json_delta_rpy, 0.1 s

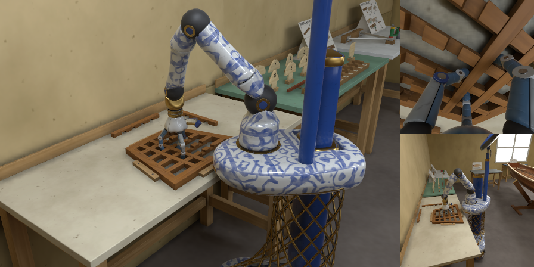R 335 -209 23, -2 0 -100, 73 68 -1, 67, tips 0 -5 145, 52 29 147, -53 28 147. Base. Camera 472 1311 791, -14 -90 -42, -99 16 -1

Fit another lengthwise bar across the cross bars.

{"arm": {"grip": 0.37}}
